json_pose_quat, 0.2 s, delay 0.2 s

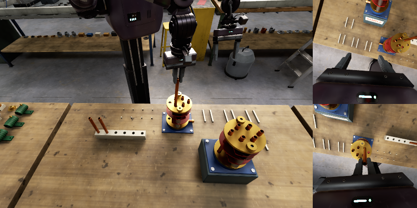R 501 -5 342, -1 0 -100, -25 -97 0, 13. L 478 270 349, 37 -13 -92, -34 -94 0, 82. Base. Camera 898 -288 736, -61 28 -75, 46 89 -4
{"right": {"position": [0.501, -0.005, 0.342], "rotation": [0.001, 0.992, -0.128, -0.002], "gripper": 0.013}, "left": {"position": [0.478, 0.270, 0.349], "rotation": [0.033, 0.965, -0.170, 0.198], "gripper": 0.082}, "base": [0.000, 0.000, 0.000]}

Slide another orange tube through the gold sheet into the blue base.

{"right": {"position": [0.501, -0.004, 0.332], "gripper": 0.000}, "left": {"position": [0.478, 0.270, 0.348]}}
